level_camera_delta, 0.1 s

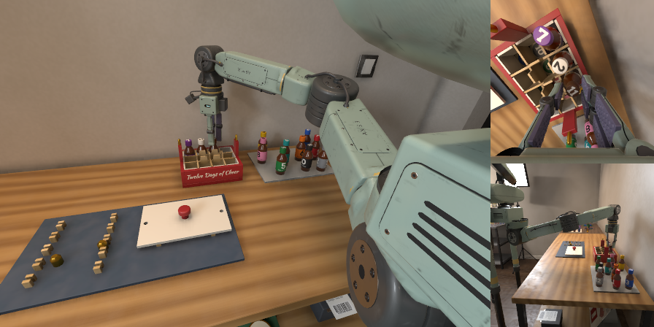R -99 307 707, 0 100 0, 20 0 98, 30. Base. Camera 418, 2 50 87, 100 -3 0

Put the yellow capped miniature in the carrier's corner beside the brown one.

R500497500500500500501 B500500500
